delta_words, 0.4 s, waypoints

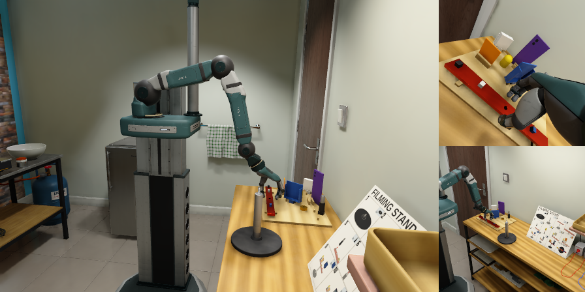R 236 469 1135, 0 100 -2, 99 0 -14, 42, tips 15 18 124, 24 75 125, 7 75 126. Base. Camera 511, 0 21 98, 100 -2 0

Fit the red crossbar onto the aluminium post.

R down 13 tipaway 0 close 11t500505499i500496500m500496499 B500500499
